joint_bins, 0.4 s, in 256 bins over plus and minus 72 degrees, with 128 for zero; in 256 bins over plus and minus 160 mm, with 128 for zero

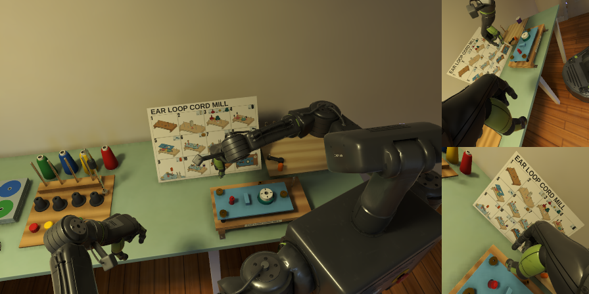R joints 91 0 -86 92 55 -99 97, 471 101 968, 0 1 -100, 99 -15 0, 11, tips 15 28 124, 15 64 126, 6 43 74, -10 41 66, -21 40 59. L joints 77 99 -68 103 127 -81 -62, 331 432 996, -1 -1 -100, -40 92 0, 25, tips 15 -19 125, 15 -74 125, 7 -44 74, -10 -40 66, -21 -39 60. Torso joints 376. Base. Camera -144 405 1770, 63 -32 -71, -48 -88 -3

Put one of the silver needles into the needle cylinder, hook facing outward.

138 144 128 133 137 131 121 0 128 132 127 129 122 126 128 128 128 128 128 127 128 128 128 128 128 127 128 128 129 128 66 128 128 128 128 128 128 128 128 128 128 128 128 128 128 128 130 128 128 128
